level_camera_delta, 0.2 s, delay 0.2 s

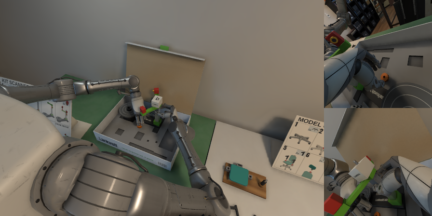R -11 707 675, -88 24 41, 42 -1 91, 18, tips 16 34 134, 25 68 135, 7 68 135, -11 47 60. L -126 786 661, 1 100 -2, -38 2 92, 39, tips 14 -23 134, 25 -78 135, 7 -79 136, -11 -44 71. Base. Camera 1678, 1 72 70, 100 -2 0

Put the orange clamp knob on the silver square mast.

R501500500500500500486t502531487i499485495m498485494r500500500 L501512498500501500501t500500500i500500500m500501499r500500500
